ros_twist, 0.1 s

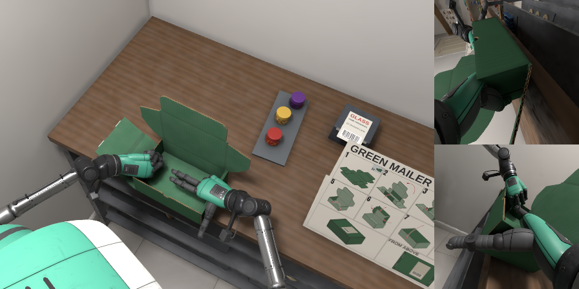R 471 37 13, 5 37 -93, 11 92 37, 96, tips 103 -12 80, 27 146 94, 4 156 100, -9 30 85, -16 33 77. L 522 212 42, 87 3 -50, -4 100 -1, 0, tips 12 -38 124, 25 -49 125, 7 -51 124, -10 -43 56, -22 -41 51. Base. Camera 38 -180 1124, 48 19 -85, 45 -89 5

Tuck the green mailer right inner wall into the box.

right_twist: {linear: {x: 0.000, y: -0.026, z: -0.006}, angular: {x: -0.45, y: 0.02, z: 0.04}}
right_gripper: {position: 0.096}
right_thumb: {thumb_x: 0.000, thumb_y: 0.000, thumb_z: 0.000}
right_index: {index_x: 0.000, index_y: 0.000, index_z: 0.000}
right_middle: {middle_x: 0.000, middle_y: 0.000, middle_z: 0.000}
right_ring: {ring_x: 0.000, ring_y: 0.000, ring_z: 0.000}
right_little: {little_x: 0.000, little_y: 0.000, little_z: 0.000}
left_twist: {linear: {x: 0.000, y: 0.000, z: 0.000}, angular: {x: 0.00, y: 0.00, z: 0.00}}
left_gripper: {position: 0.000}
left_thumb: {thumb_x: 0.000, thumb_y: 0.000, thumb_z: 0.000}
left_index: {index_x: 0.000, index_y: 0.000, index_z: 0.000}
left_middle: {middle_x: 0.000, middle_y: 0.000, middle_z: 0.000}
left_ring: {ring_x: 0.000, ring_y: 0.000, ring_z: 0.000}
left_little: {little_x: 0.000, little_y: 0.000, little_z: 0.000}
cmd_vel: {linear: {x: 0.000, y: 0.000}, angular: {z: 0.00}}
